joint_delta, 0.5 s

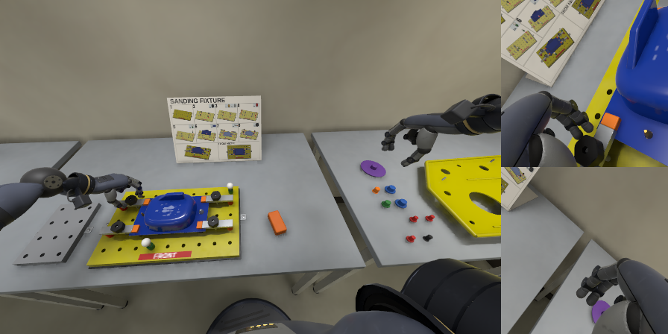R joints 136 109 -101 125 83 -90 21, 361 -469 303, 0 0 -100, 100 -9 0, 44, tips 15 17 124, 24 77 125, 6 76 125, -10 40 66, -21 39 60. L joints 70 66 -82 93 97 -45 -26, 557 313 83, 0 0 -100, -70 71 0, 40, tips 15 -19 124, 24 -74 126, 6 -74 125, -10 -40 66, -21 -39 59. Torso joints 736. Base. Head -14 46. Camera 128 -19 599, 67 -16 -72, -24 -97 0

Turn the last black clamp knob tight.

R500500500500500500500499t500499500i500500500m500501500r500499499l500500500 L500499501495503499495501t500500500i500500500m500501500r500500500l500500500 B500500500 E501500
